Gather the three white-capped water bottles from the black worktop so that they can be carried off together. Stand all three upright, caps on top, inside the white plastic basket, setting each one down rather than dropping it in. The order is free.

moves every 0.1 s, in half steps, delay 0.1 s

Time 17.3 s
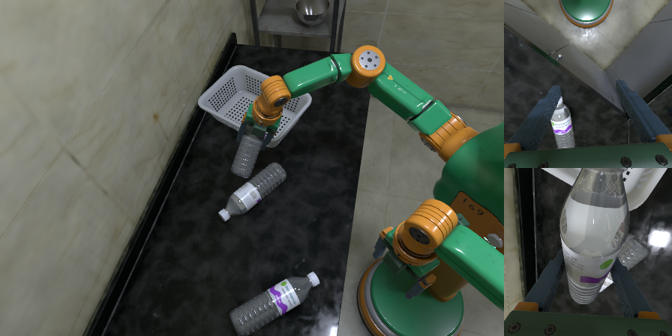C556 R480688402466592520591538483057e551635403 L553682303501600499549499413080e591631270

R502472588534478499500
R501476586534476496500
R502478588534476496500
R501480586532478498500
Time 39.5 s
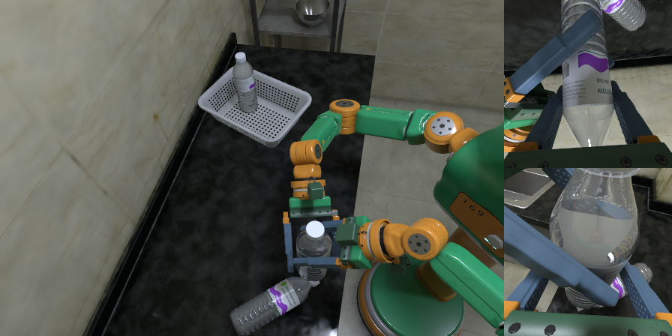C556 R514677306499549413400500501080e542667397 L508668315424562521473499404057e590637266

R504498501
R504498501500500500465
hold
hold
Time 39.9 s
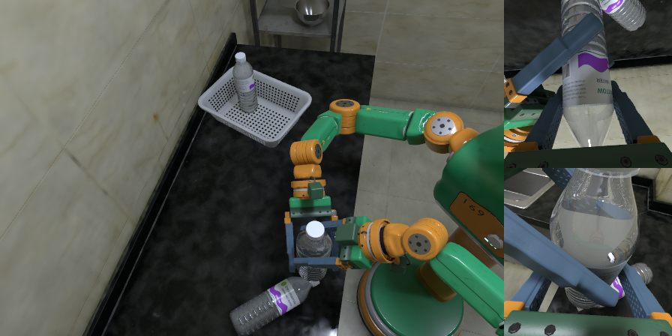C556 R514677306499549413400500501064e542667397 L508668315424562521473499404057e590637266

hold
hold
hold
hold
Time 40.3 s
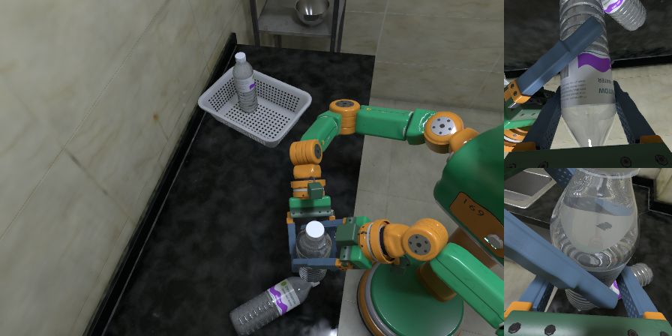C556 R514677306499549413400500501064e542667397 L508668315424562521473499404061e590637266

hold
hold
L506498500501500501517
hold
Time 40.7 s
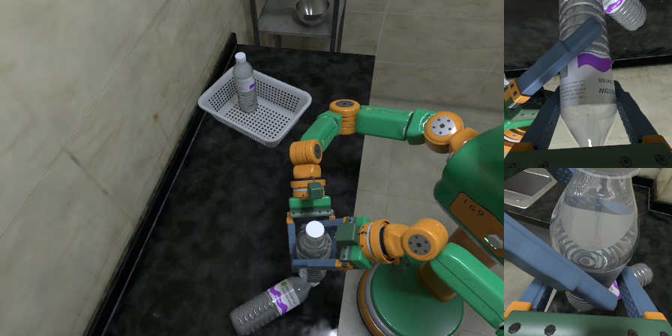C556 R514678306499549413400500501063e542667397 L508668315424561521473499404074e590637266

L504500498
hold
hold
L506498500
L510496498
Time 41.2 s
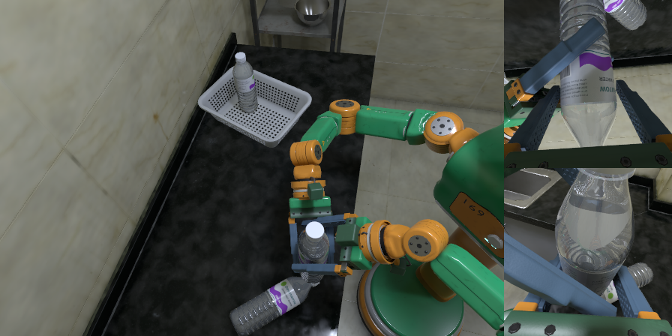C556 R514678306499549413400500501057e542667397 L508668314424561521473500404080e590637266

L515492495
L525482494
L538472492
L548466488
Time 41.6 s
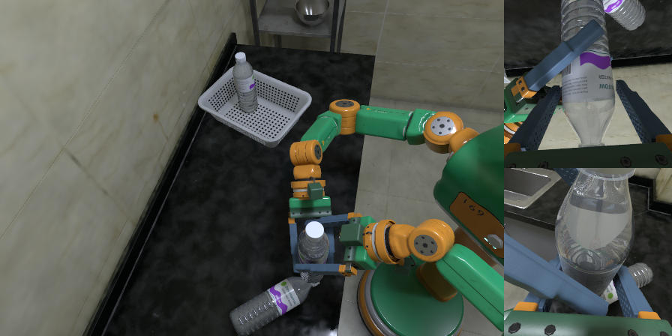C556 R514678306499549413400500501057e542667397 L511666314424561521473500404080e593635263

L553460485
R503496503501504501500 L549464486
R499492510500508500500 L538472489
R495488523500516500500 L524484495
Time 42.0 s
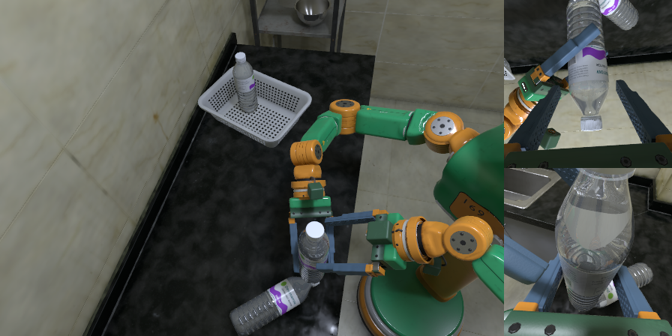C556 R514677306497549413400500503057e542667398 L520658311423561521473500404080e599631259

R488486536500526500500
R483484547501532501500
R482480554500534500500
R483482556500534500500
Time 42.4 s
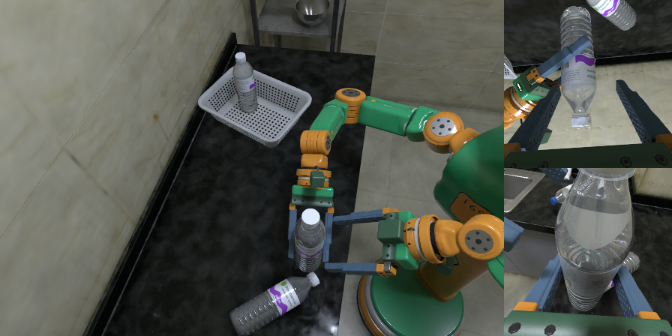C556 R510675315481549415402500522057e548663407 L522657311424561521473500404080e599631259

R482484557500534500500
R482486560501534501500
R480488564501534501500
R479490568500536500500
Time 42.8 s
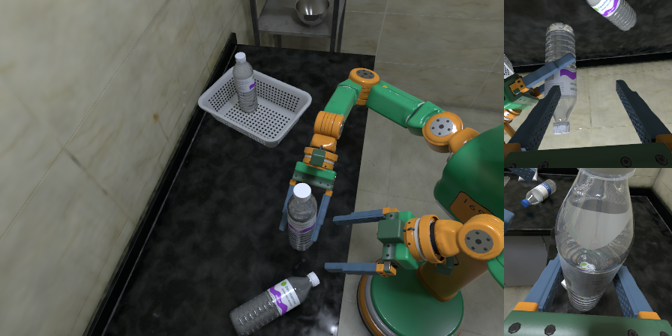C556 R506672327461549422411500545057e557656416 L522657311424561521473500404080e599631259

R479492571500536500500
R479494571500536500500
R479494574503536500500e541476517
R478494576503536500500e539482515
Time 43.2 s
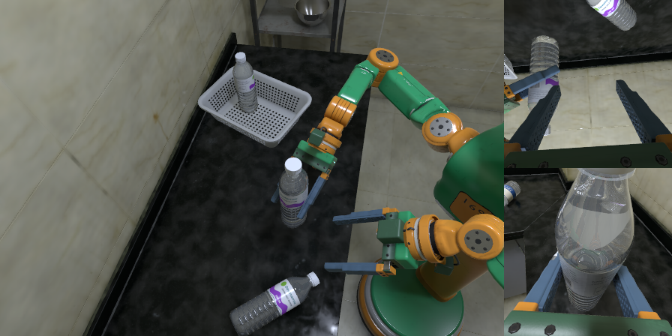C556 R501671341443549434425501566057e568649421 L522657311424561521473500404080e599631259

R479496577500536500500e538484512
R479496580500536500500
R479498583501536501500
R479498583503536500500
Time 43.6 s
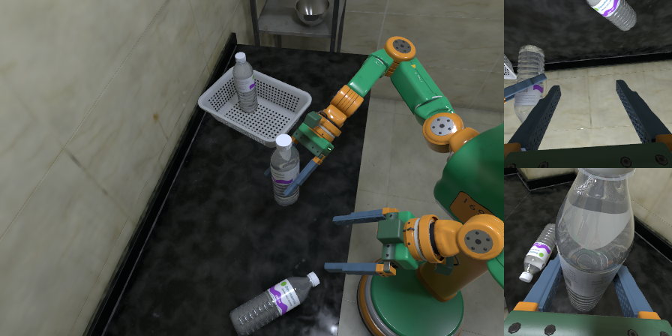C556 R496671358428549451444501583057e576646423 L522657311424561521473500404080e599631259

R479500583503536500500
R479500583500536500500
R481502584500536500500
R482502585503536500500
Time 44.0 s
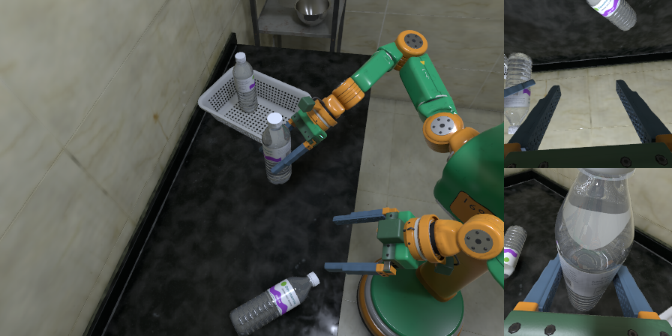C556 R491672374418549470466501594057e581644424 L522657311424561521473500404080e599631259

R482502585503538500500
R484502584501538501500
R484502584501536501500
R484502584503536500500
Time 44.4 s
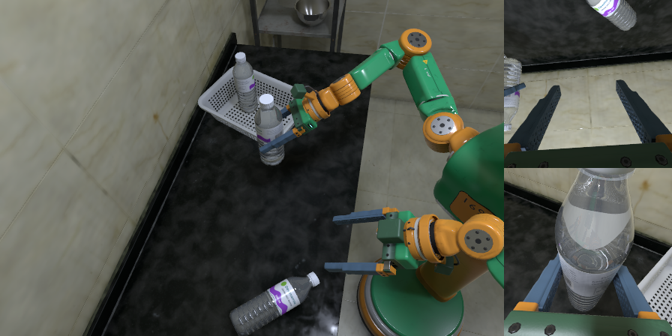C556 R486673392413549492491501600057e582644424 L522657311424561521473500404080e599631259

R486504584501536499500
R488504582500538500500
R488504580501536501500
R488504580503536500500
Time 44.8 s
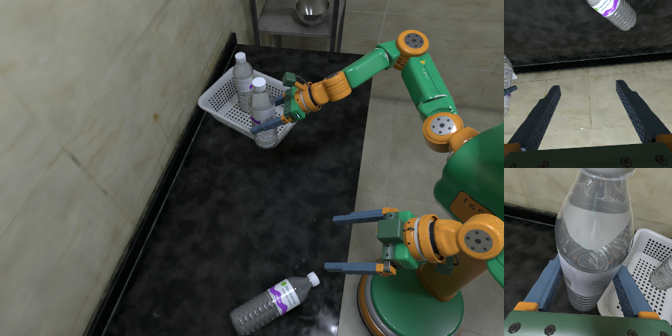C556 R482674409414549513516501599057e579645424 L522657311424561521473500404080e599631259

R488504580501536499500
R491504577501536499500
R492504575503538500500
R493504571503536500500
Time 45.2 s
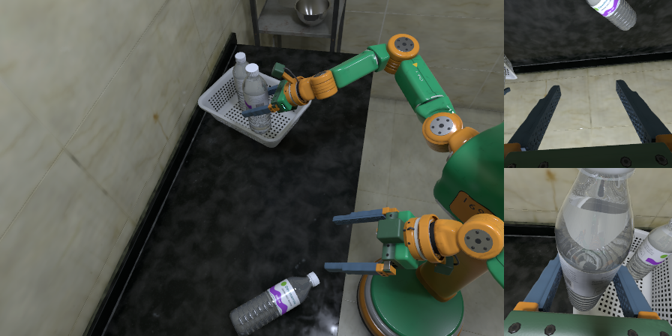C556 R479676425421550534540501592057e573647423 L522657311424561521473500404080e599631258

R493504568501536501500
R495502567501536501500
R496502565503536500500
R497502561501536499500
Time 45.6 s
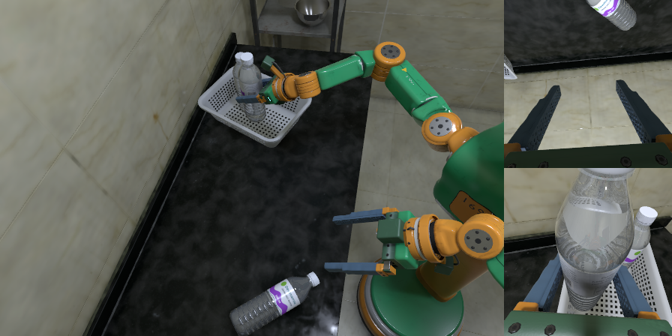C556 R476677440432550554562501578057e565651420 L522657311424561521473500404080e599631258

R497502555501534501500
R500500544501528501500
R502500530501520499500
R505498515501514499500
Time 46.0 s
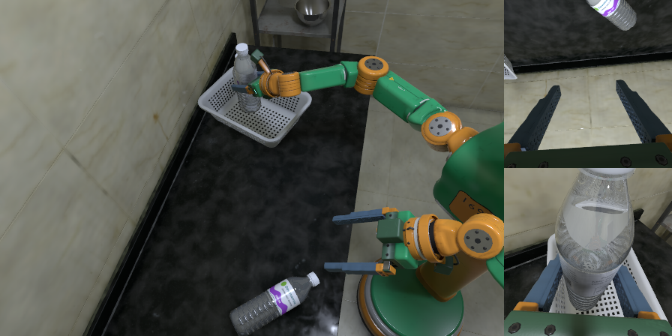C556 R474679451445550567578501563057e557657416 L522657311424561521473500404080e599631258

R507498504
hold
hold
hold
